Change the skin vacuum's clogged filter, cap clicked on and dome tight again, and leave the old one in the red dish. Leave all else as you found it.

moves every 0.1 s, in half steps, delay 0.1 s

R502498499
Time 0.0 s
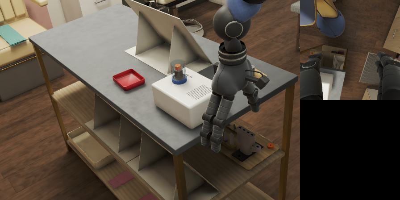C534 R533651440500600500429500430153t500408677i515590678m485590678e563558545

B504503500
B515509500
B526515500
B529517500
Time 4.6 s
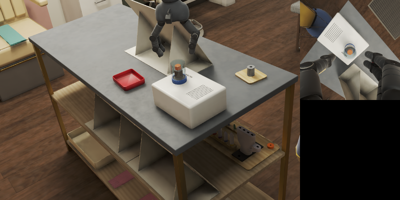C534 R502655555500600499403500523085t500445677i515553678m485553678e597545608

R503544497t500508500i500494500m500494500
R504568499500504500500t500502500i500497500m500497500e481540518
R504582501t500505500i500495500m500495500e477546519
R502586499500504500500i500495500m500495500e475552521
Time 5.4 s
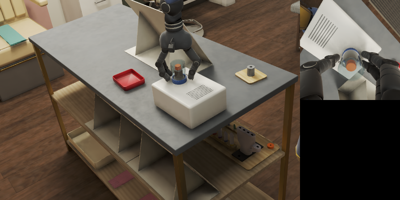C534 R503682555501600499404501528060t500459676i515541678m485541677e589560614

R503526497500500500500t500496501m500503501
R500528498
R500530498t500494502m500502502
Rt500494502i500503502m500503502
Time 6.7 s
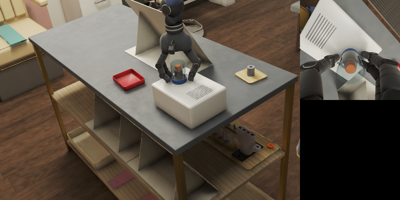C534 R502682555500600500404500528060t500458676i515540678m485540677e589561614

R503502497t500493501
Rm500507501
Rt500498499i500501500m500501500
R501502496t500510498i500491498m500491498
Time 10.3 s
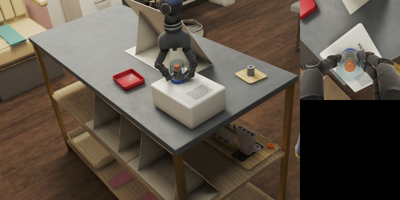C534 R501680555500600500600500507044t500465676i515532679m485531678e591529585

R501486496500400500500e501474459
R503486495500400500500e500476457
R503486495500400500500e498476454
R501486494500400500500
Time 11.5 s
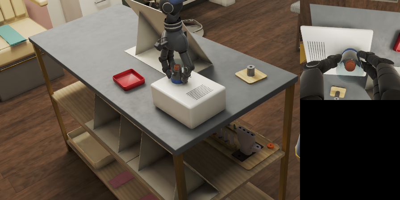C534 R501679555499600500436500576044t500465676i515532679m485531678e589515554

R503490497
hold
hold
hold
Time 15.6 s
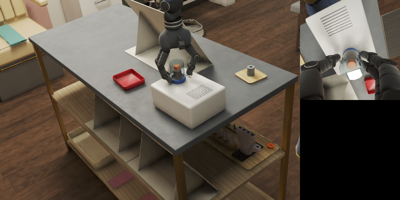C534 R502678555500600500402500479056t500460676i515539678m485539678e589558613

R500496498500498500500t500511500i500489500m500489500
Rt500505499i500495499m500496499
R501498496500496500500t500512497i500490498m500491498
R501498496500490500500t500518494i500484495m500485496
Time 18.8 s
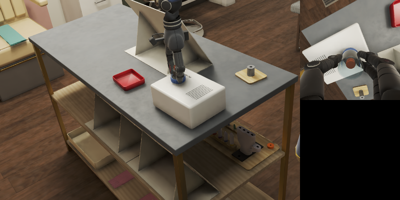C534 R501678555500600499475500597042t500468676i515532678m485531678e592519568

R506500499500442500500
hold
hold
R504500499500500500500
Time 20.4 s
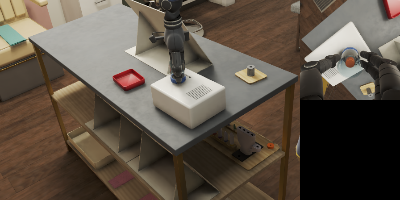C534 R501677555500600499512501599056t500460676i515539678m485538678e593523577

R499498496500600500500e495528540
R500500500500598500500
R498500500500598498500
R499498498500598498500e493534537
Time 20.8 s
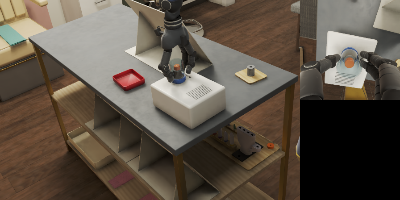C534 R501678555499600500577500564056t500460676i515539678m485538678e593529586

R499498498500598500500
R501498496500598500500e496530534
R500498498500600500500
R499498498502598500500
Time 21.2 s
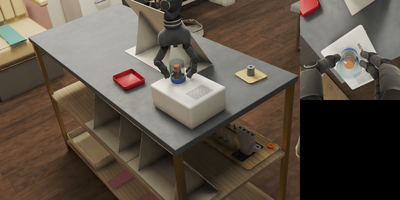C534 R501677555500600500600500494056t500460676i515539678m485538678e592535594

R500498498500598498500e492532527
R500498498500598498500
R500498498500598500500
R500500498500600500500e493534529
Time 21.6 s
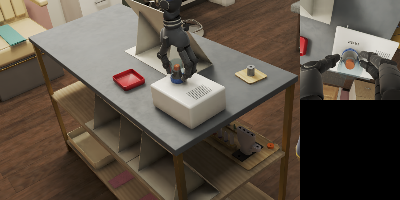C534 R501677555500600500569500428056t500460676i515539678m485538678e592542601

R500500498500600500500
R501498496500598498500
R501498496500594500500e495532521
R501498496500590500500
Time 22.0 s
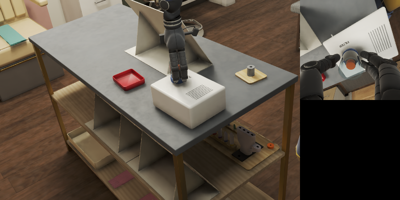C534 R501678556500600500500500400056t500460676i515539678m485538678e591549607

R503498497500584500500e495518511
R501498496500588498500e495512505
R501498496500590500500
R501500496500594500500e495530519
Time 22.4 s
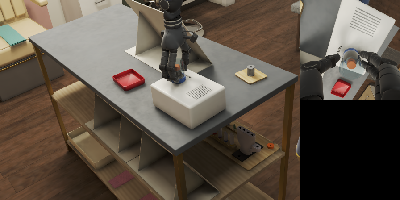C534 R502677556500600500445500416056t500460676i515539678m485538678e590553610

R500500498500594500500
R499498498500588500500e492528515
R501498496500554500500
R501498496500518500500
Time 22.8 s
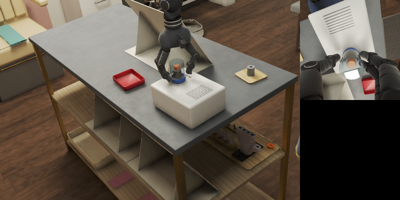C534 R502678555500600500403500476056t500460676i515539678m485538678e590559614

hold
hold
Rt500503501i500496500m500496500
R500498498500498500500t500511501i500489500m500489500
Rt500505499i500495499m500496499
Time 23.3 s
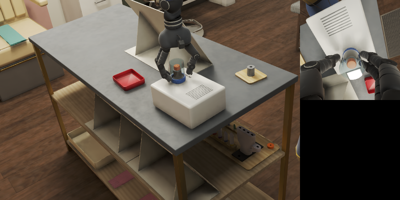C534 R502678555500600500402500480055t500461676i515538678m485538678e590559614

R500498498500496500500t500512497i500490498m500490498
R501498496500490500500t500518493i500484495m500485495
R501496496500480500500t500520493i500483495m500483495
R501496496502448499500t500521493i500481495m500481495e499484487
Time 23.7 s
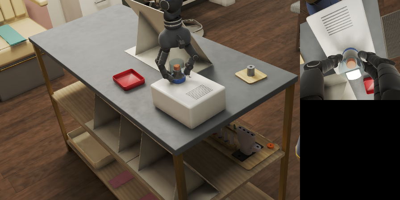C534 R502678555500600499403500476043t500468676i515533678m485533678e590559614

R501496496502418499500i500481495
R501494496500404500500e504472482
R503494497500402500500
R503496497500402500500e503470478
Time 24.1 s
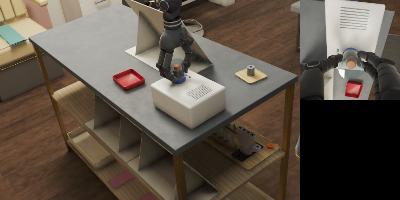C534 R501678555500600500423500437042t500468676i515533678m485532677e590555611

R503496497500402500500
R503494495502402500500
R505494495502400500500e500470473
R505496495502400499500
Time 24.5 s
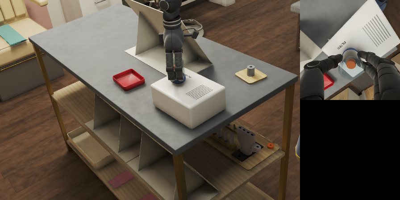C534 R501678556500600500486499401042t500468676i515532678m485532677e591548606

R505496495500402498500e500470471
R505496497500404500500
R505496497500400500500e504470472
R507496497500402500500
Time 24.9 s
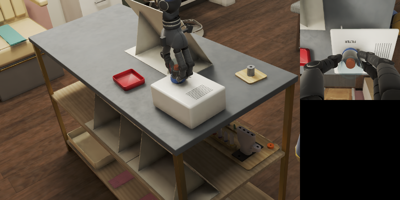C534 R501678555500600500564500423042t500467676i515531678m485531677e591541600

R505496497502402500500
R505496497502400500500e502470466
R505496497500398500500t500523493i500484496m500485496
R504496499500398500500e500470463
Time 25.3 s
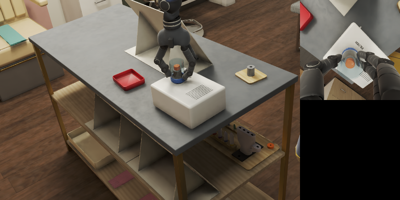C534 R501678555500600500599500487042t500466676i515531678m485530677e592534593

R504496499500398500500
R505496497500398500500
R505496497500398500500e499474459
R505496497502396500500
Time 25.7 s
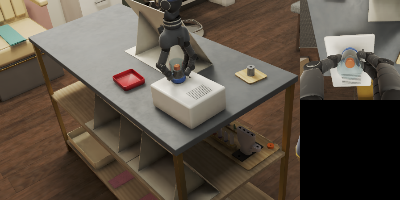C534 R501677555500600500580501560042t500466676i515531678m485530677e593528585

R505496497502398500500
R505496497500398500500e498478456
R505496497500396500500
R505496497500396500500
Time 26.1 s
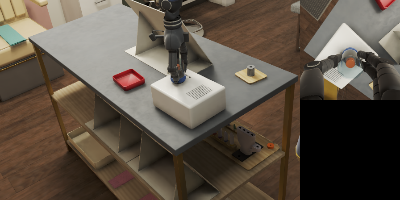C534 R501677555499600500515500599042t500467676i515531678m485530678e593522575

R505496497500398498500
R505496497500406498500e492484453
R505492497500442500500
R503492497500478500500e502502509
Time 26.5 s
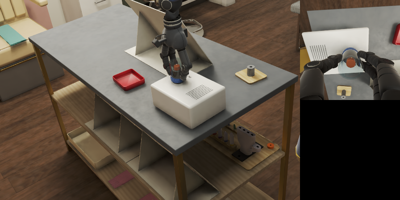C534 R501677555500600500450500586042t500467676i515532678m485531678e592517564

R502494499i500482495m500482495
hold
R501496496
hold
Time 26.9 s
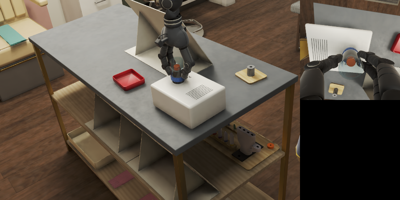C534 R502676555500600500435500576042t500468676i515532678m485532678e593517565

R501494496
R500476498
R500454498
R501436496500502500500
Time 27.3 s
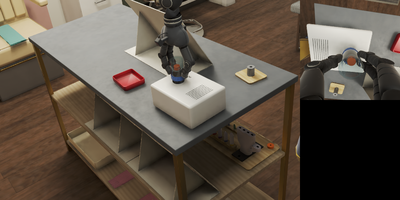C534 R502674555500600500435500576042t500468676i515532678m485532678e594516565

R504430493
R510440482500504500500e532484505
R522462466e526494522
R536482449500504498500e521496515
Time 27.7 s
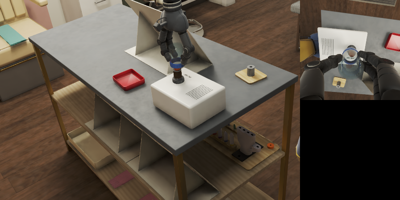C534 R503660553499600500437500577042t500468676i515532678m485532678e602511564

R546494433500504498500e518490500
R551504423500504500500e514490493
R547514431500504500500
R537534447500504498500
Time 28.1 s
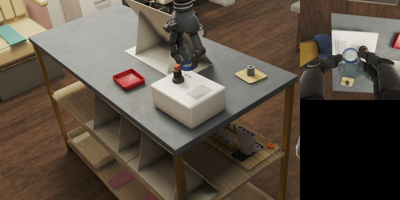C534 R512659540499600500439500579042t500468676i515532678m485532678e607508564

R525552465499504498500
R510568482
R504572493498502500500e452532511
R501554496e464524506
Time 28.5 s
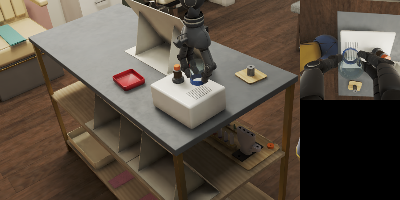C534 R518668532500600500441500581042t500468676i515532678m485532678e601512565

R501530496e476518507
R503514497e486510507
Re493506504
hold
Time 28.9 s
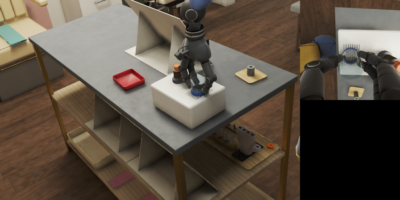C534 R518678532500600499442501581042t500468676i515532678m485532678e596515566

R499498498
hold
hold
R501498496
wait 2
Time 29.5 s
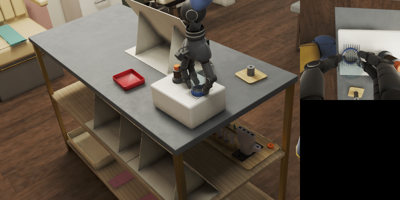C534 R518679532500600499442501581042t500468676i515532678m485532678e596515566

hold
Rt500511497i500491498m500491498
Rt500501500i500499500m500499500
R500496498t500499500i500501500m500501500
R500492498t500498500i500503500m500503500
R501474496t500497500i500504500m500504500
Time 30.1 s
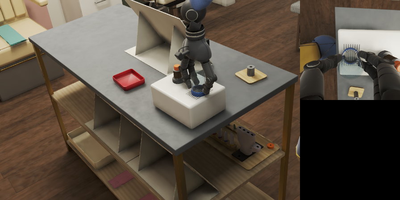C534 R518679532500600499442501581046t500466677i515534678m485533678e596515566

R501450496t500493500i500507500m500507500
R501430496
R500422498
R496432501502500500500i500501500
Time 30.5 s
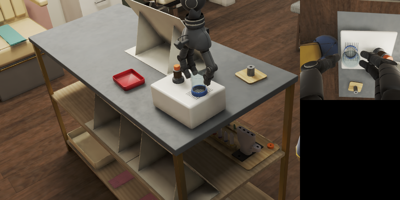C534 R518667532500600499442500581058t500459677i515540678m485540678e603511565

R490450508e521494507
R478470524504500501500e505508524
R465484543507500504500e494510515
R454492557511500507500e486506497
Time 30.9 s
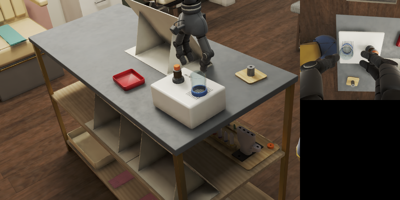C534 R515657537498600501442498581060t500459677i515541678m485540678e609509567

R451496562513500507500e482504490
R456502556511500507500e479506491
R465514545509500506500e479510495
R477532530509500506500e472514498
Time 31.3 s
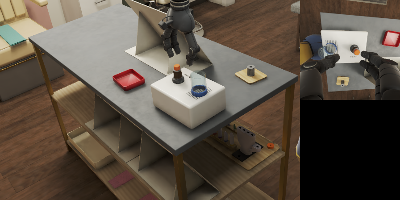C534 R505658550494599508442490581060t500459677i515541678m485540678e605510566

R488546516507500506500e467518501
R495546503505500505500e468518505
R499536498e476518507
R500518498
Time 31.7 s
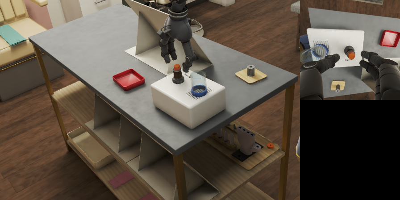C534 R502667554491599512442485580060t500458677i515541678m485540678e599513566

R500506498
R501500496
hold
hold
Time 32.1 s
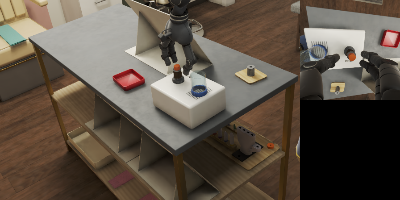C534 R502669554490599512442484580060t500458677i515541678m485540678e598515567

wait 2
R496500499t500508500i500491500m500491500
R492500498t500512500i500487500m500488500
R494500499t500512500i500487500m500488500
Rt500512500i500487500m500488500
